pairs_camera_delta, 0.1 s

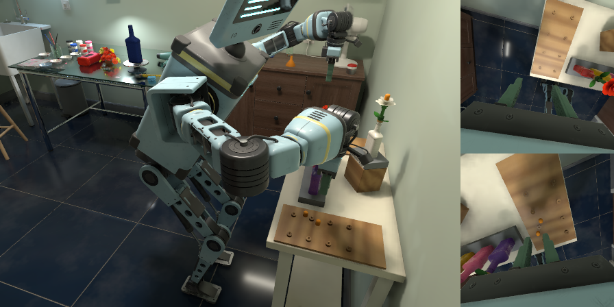R 270 96 878, -2 84 54, -44 47 -76, 23. L 407 -318 1266, -1 84 54, -31 51 -80, 60. Base. Camera 1479, 1 -84 -55

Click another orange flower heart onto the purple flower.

R: position x=-2 y=+43 z=+18 rotation rx=+0.0 ry=+0.8 rz=+0.5 | L: position x=+0 y=+0 z=+0
